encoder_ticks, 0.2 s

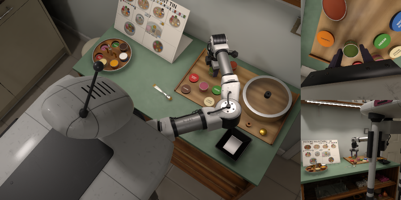R joints 49 94 -98 89 -86 83 -95, 798 -46 46, -1 -1 -100, -70 -71 1, 53. Torso joints 638. Base. Camera 45 -337 1312, 31 32 -89, 58 -81 -9
2602,3114,933,3063,1066,2989,962,53,638,0,0,2048

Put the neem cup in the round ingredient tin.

2602,3114,933,3063,1066,2989,961,31,638,0,0,2048
